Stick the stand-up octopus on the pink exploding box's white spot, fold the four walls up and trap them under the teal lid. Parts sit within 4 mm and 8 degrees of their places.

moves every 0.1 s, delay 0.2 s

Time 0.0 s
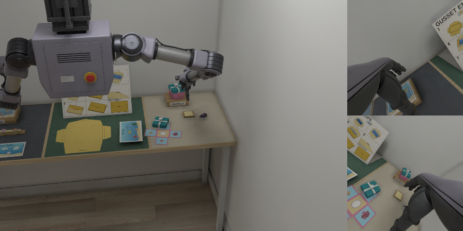C533 R516783735500600500486500599096t515488623i526605624m505606625r484606622l460602603e539693643 L276782755500600500514500401096t515512623i526395624m505394625r484394622l460398603e309744656

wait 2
Lr501511501l500502501
Lr504542494l505524507
Lr505563467l511553495
Lr503550447l512560467
Lr501522457l507538454
Lr500504479l501510466
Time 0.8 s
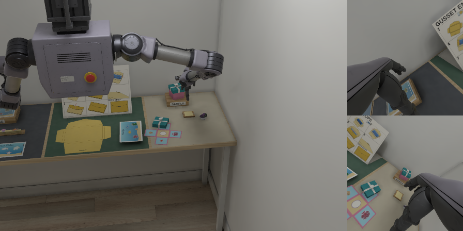C533 R516783735500600500486500599096t515488623i526605624m505606625r484606622l460602603e539693643 L276782755500600500514500401096t515512623i526395624m505394625r489450602l469440606e309744656

Lr500501493l499498485
Rt502501500i500499500m500503499r500499500l500499500 Lr500500495l500499494
Rt500514501m500514496r501490501l502489505 Ll500500496
Rt499516501i499486503r502482503l503486506
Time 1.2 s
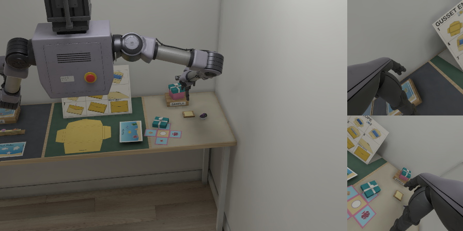C533 R516782735500600500486500599096t515488623i526605624m505606625r484606622l460602603e539693643 L276782755500600500514500401096t515512623i526395624m505394625r489461569l473462563e309744656

Rt499514501i498482504m500511498r502482502l503485505
Rt500506500i498482503m500506499r502482500l503485504
Ri498482501m500505499r502482499l503485502
Ri498482500r502482498l503485501
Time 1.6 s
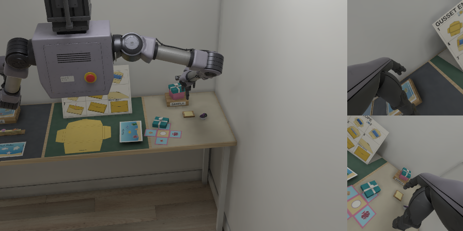C533 R516782735500600500486500599086t515504625i524590628m505621622r486587624l464586610e539693643 L276782755500600500514500401096t515512623i526395624m505394625r489460566l473462559e309744656

Ri498482499r501483496l503485500
Ri498482497r501483495l503485499
Ri498482496r501484494l503485498
Ri499483494r501485493l503485497
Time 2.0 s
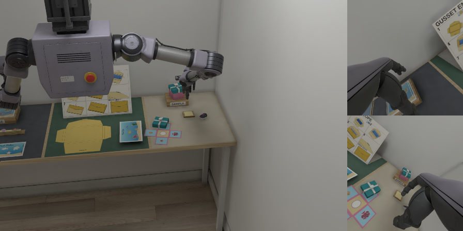C533 R516783735500600500486500599076t515505624i522568628m505625621r488565621l468567611e539693643 L276782755500600500514500401096t515512623i526395624m505394625r489460566l473462559e309744656

Ri499483493r501485492l503486495
Ri499488494r501486491l503486494
Ri499491494r501487490l503487493
R493496505502501501500r501488489l502487492 L502496495500505500500t500497501i500503501m500504500
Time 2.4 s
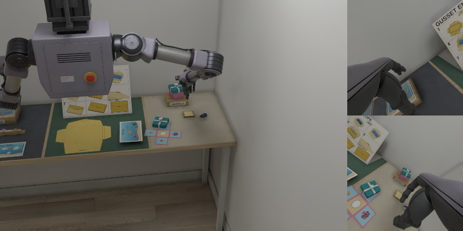C533 R516782735500600500486500599064t515506624i520545620m505625621r489545612l472547607e539693643 L276782755500600500514500401096t515512623i526395624m505394625r489460566l473462559e309744656

R482489514505502502500i500496496r501489488l502488492 L504490488500512500500t500493501i499507501m500507500
R470483520507501503500i500497496r501490488l502492493 L505487483500517499500t500490501i499510501m500510500
R463479523508500504500i500497496r500492487l501495494 L506486482500518499500t500489500i499510500m500511500
R461477523508499505500i500497496r500495490 L507485481501518499500t500490500i499510500m500511500
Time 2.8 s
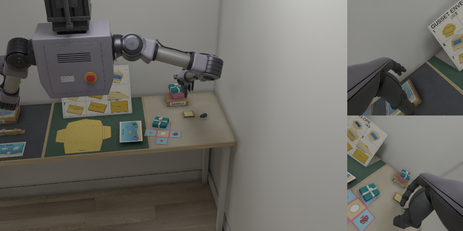C533 R511779739498600505488495599061t515506624i520538615m505625621r490529597l475531597e536705639 L278780751500600500502500400092t515507624i525400626m505399625r489460566l473462559e304744652

R461476522507498505500i500497495r500498492l500498496 L507486481501518499500t500490500i499510500m500511500
R461475521506497505500i500497495r500500494l500498496 L507486482500519499500i499510500m500511500
R460473520506496505500i500498495r500501495l500498496 L507485482500519499500t500494500i500503500m500505500
R460471518506495504500i500498495r500501495l500499496 L507485481500518499500t500495500i500503500m500504500
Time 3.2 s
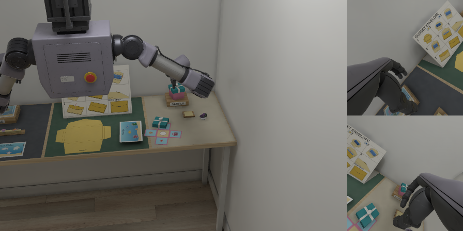C533 R496770748492599514487485598059t515505624i520534610m505625621r491523585l476528592e528720639 L280774744500600501479501402069t515496624i524412626m505411625r489460566l473462559e298742645

R462470516506494504500i500498495r500501495l500499496 L507486481500518499500t500499500i500500499m500501500
R463469515507493504500i500498495r500501495l500499496 L507486483500518499500t500490499i500506499m500506499r500500499l500500499
R462466514507493504500i500499495r500502495l500499496 L508485482500519498500t500499500i500501500m500501500r500499500l500501500
R463466512506493503500i500499495r500502495l500500496 L507485482500519498500t500494500i500504500m500503500
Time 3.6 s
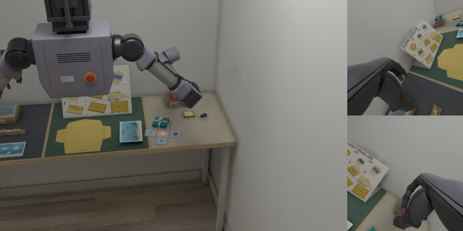C533 R479758756484596522481475595058t515505624i520531603m505625621r490524578l476526586e515735646 L283768737501600502453502412057t515490624i524417626m505418625r489460566l473462559e289737639

R465465510507492503500i500499495r500502495l500500496 L506486482500518499500t500503500i500499500m500498500r500500501l500500501
R465463508508492502500i500499495r500502495l500500496 L506486482500518499500t500502500i500499500m500498500
R466461507508491502500i500500495r500503496l500500495 L507486481500519499500
R466461505508491502500i500500495r500503496l500500496 L506485482500518499500
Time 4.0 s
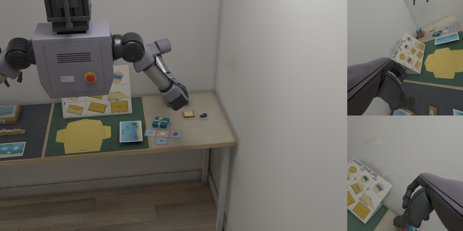C533 R461741762475592531471463588057t515505624i520529595m505625621r490527571l476525580e498746659 L287761728502600502428503430050t515486624i523420625m505420625r489460566l473463560e279728634

R467459503508491502500i500500495r500503496l500500496 L508485482500518499500
R468460501508491501500i500500495r500503496l500501496 L507485482500518499500
R469459499509490501500i500500495r500503496l500501496 L507485482500518499500
R469458497510490500500i500501495r500503497l500501496 L506485482500518499500
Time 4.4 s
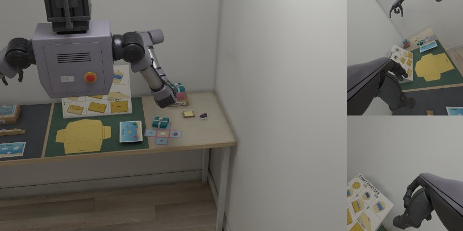C533 R447726764470588537462453580057t515505624i520529589m505625621r490530566l476525575e487748668 L290756721503600501414503449054t515487624i524419625m505419625r489460566l473462560e275723632

R471458495510491500500i500501495r500503497l500501496 L506486482500518499500
R472457492511490500500i500501495r500504497l500501496 L507486482500519499500
R473457490511490499500i500501495r500504497l500501496 L507486482500518499500
R475460489510491499500i500502495l500502496 L507486483500518499500
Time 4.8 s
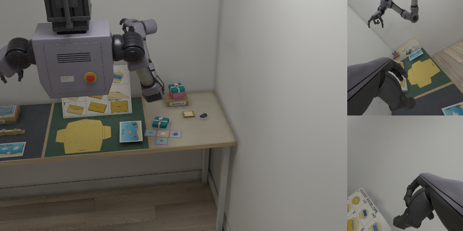C533 R434707764464582544452443566057t515505624i520530583m505625621r489534561l476526570e472747680 L293749713504600501403504475054t515488624i524419625m505419625r489460566l473462560e271717631

R477462489510491499500i500502496l500502496 L506485483500518500500
R484472491508493499500i500502496l500502496 L505489487500513500500
R493489496i500502496l499502496 L502496494
Ri500502496l499502497 L501500498499501499500
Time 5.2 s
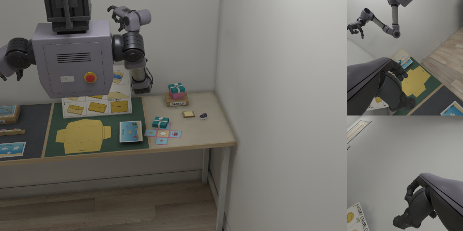C533 R422687759458574552442433547058t515505624i520532576m505625621r489538558l475529564e456741692 L296742705505600501400505505054t515488624i524419625m505419625r489460566l473462560e269712631

R500500500i500503496l499502497
Ri500503496l499503497 L500500501
Ri500503496l499503497
Ri500503496l499503497 B500499498
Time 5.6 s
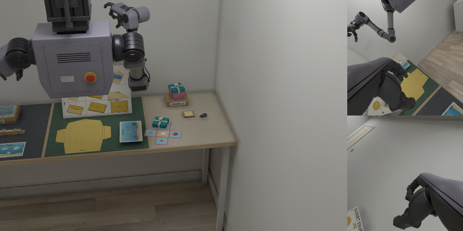C533 R421686758457573553441433545059t515505624i521535571m505625621r489538558l474531560e456741692 L297742704506600500400506507054t515488624i524419625m505419625r489460566l473462560e269713631

Ri500503497l499503497 B501498492
Ri500503497 B503496483
Ri500503498 B504494474
B505492466
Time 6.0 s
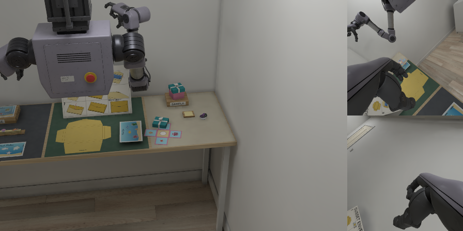C533 R422686758458573553442433546061t515505624i521539566m505625621r489538558l473535556e457741692 L298742705506600499400506508054t515488624i524419625m505419625r489460566l473462560e269713633

B506490457
B507489450
B508487444
B508486439
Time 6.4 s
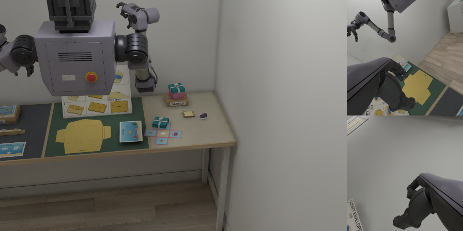C533 R442686757464573558448433552063t515505624i522542564m505625621r489538558l473536555e470741687 L312742720505600499402506520054t515488624i524419625m505419625r489460566l473462560e276713655

B509484433
B510483428
B510482425
B510481422
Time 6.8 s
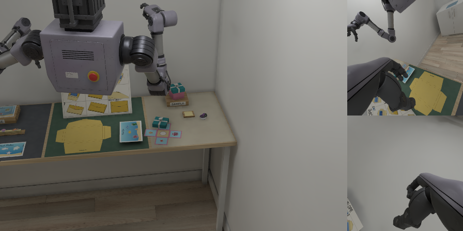C533 R469686753474573563457433560063t515505624i522542564m505625621r489538558l473536555e484741680 L334742737505600498407506536054t515488624i524419625m505419625r489460566l473462560e287713676

B511481420
B511481418
B511480417
B511481419
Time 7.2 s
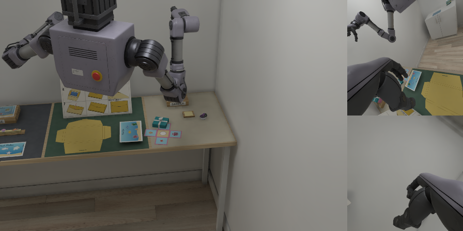C533 R505686739489573567472433569063t515505624i522542564m505625621r489538558l473536555e502741664 L371742755504600496418506556054t515488624i524419625m505419625r489460566l473462560e310713706

B510481421
B510482422
B510482424
B510484430
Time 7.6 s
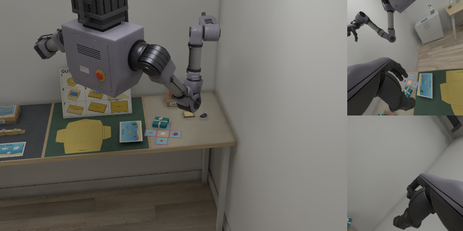C533 R538686715506573568490433573063t515505624i522542564m505625621r489538558l473536555e518741644 L412742764503600496434506575054t515488624i524419625m505419625r489460566l473462560e341713731

B509484434
B508486442
B507487447
B506490455
